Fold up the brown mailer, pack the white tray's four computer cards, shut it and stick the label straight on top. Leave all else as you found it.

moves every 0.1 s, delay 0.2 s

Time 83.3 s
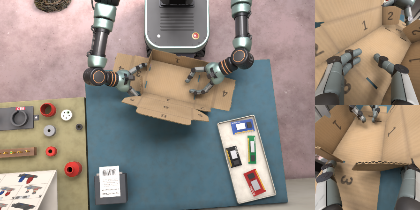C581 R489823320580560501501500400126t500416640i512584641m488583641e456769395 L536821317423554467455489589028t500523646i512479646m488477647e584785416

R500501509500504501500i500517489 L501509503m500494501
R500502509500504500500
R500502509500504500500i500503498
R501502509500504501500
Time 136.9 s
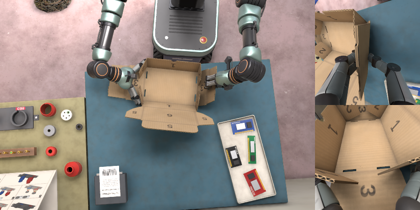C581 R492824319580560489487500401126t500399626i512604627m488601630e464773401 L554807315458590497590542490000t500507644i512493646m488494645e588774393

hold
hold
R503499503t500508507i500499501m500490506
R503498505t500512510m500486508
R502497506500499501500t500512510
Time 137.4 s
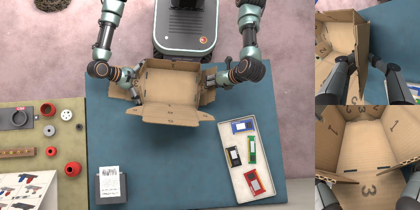C581 R492824319579560489486500401126t500398626i512602628m488602629e464774401 L554807315458590497590542490000t500507644i512493646m488494645e588774393

R502497505t500497497i500499501m500489507
R502497504m500495504
R502497503t500501501m500501499
R501497504t500510508i500494505m500496502 L499504502
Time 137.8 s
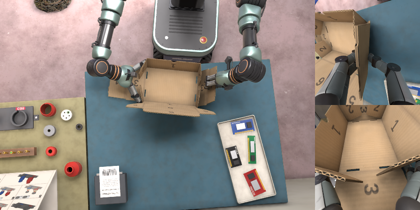C581 R491823321579560489487500401126t500404631i512603628m488589637e463775404 L554807315457590497590542490000t500507644i512493646m488493645e588774393

R501498504500500500500t500517511i500490508m500490505
R501498504t500519510i500487510m500486507
Rt500514507m500486506
Rt500510505i500488507m500484506
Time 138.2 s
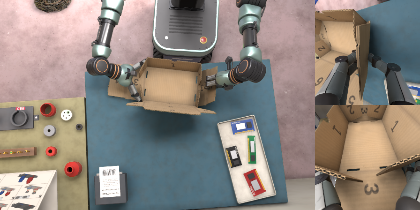C581 R491823322579560488486500401126t500415638i512599631m488586639e463776405 L554807315457590497590542490000t500507644i512494646m488493646e588774393

Rt500508504i500490506m500484507
Rt500508504m500484507
Rt500509504i500495503m500483507
Rt500512505i500493503m500480508
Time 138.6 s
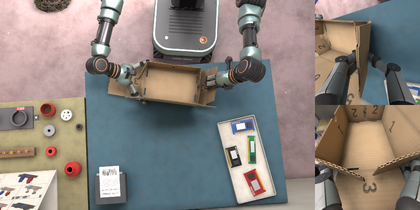C581 R491822322579560488485500401126t500419640i512591636m488583640e462776406 L554807315457590497590542490000t500507644i512494646m488493646e588774393

Rt500512506i500494503m500479509
Ri500496502m500478509
Ri500498501m500477509
Rt500513506i500498501m500475509
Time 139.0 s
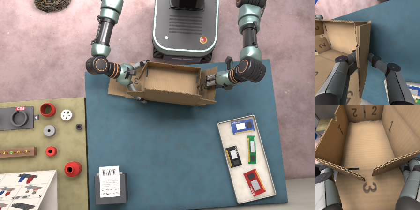C581 R491822322579560488485500401126t500419641i512588638m488583641e462776406 L554807315458590497590542490000t500507644i512494646m488493646e588774393

Rt500514506m500474510
L500503502
Rt500513505i500499500m500472509 L501502501
L502502501
L502501501
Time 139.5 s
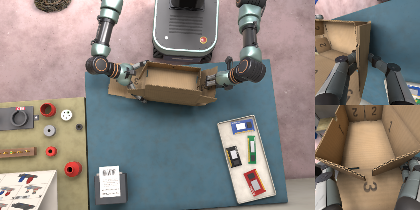C581 R491822322579560488486500401126t500420642i512587638m488583642e462776406 L554807315458591497590542490000t500507644i512494646m488493646e588774393

Rm500471509 L502500501
L502499501
hold
Ri500501499m500470509
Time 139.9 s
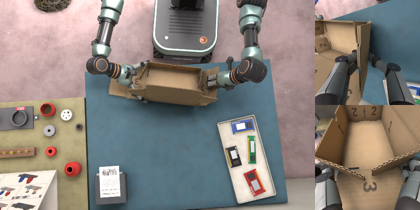C581 R491823322579560488486500401126t500419641i512587638m488583642e463777406 L555807314457590498590542490000t500507644i512494646m488493646e589774392

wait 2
Rt500510504i500490505m500471509 L502499502t500483491i500515492m500516492
L503500502t500497499i500503499m500503499
L504500501t500501500i500499500m500499500
L504498501499499500500t500502500i500498500m500498500
L508488501496497502500t500503500i500497500m500497500
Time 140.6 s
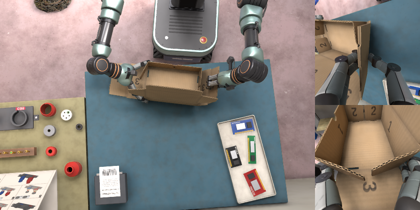C581 R491823322579560488485500401126t500418641i512584639m488581642e463777406 L556807315457590498590542490000t500508645i512493646m488492646e590774393

L513477501492495505500t500506500i500494500m500494500
Rm500475508 L516470501491495507500t500515500i500485500m500485500
L517470501491495509500t500522500i500478500m500478500
Rm500477507 L522477499494496512500t500524500i500476500m500476500
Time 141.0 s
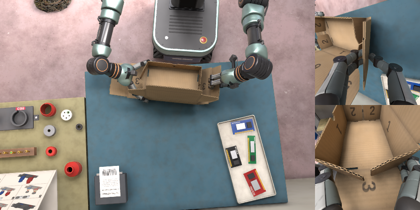C581 R491823322579560489486500401126t500416640i512582640m488579643e463777406 L560799314453587487588546491013t500516645i512486646m488485646e594778396

L527488496498498514500
L533504493502500513500
Rt500513506i500495503 L535519491504502511500i500496500m500496500
L524532493505504504500
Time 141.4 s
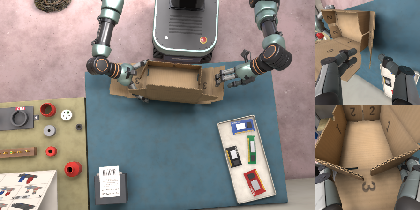C581 R491823322579560489486500401126t500416639i512582640m488579643e463776406 L568793313441578481580559492057t500538645i512464646m488464646e609779397

L508535497505505497500
Ri500493503m500478507 L488522501504504494500
L473506503502502495500
L466496504500501496500
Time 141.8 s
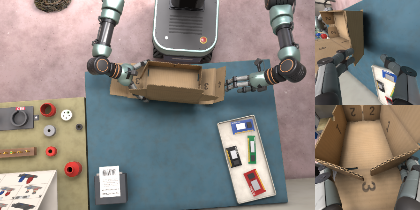C581 R492822322579560489486499401126t500416639i512582640m488579643e463776406 L576805311437577490578563492061t500540645i512461646m488462646e612777394

L466492504500500497500
L467491505500500498500
L468490504500500498500
Rt500513506i500492504m500479507 L468493504501501498500
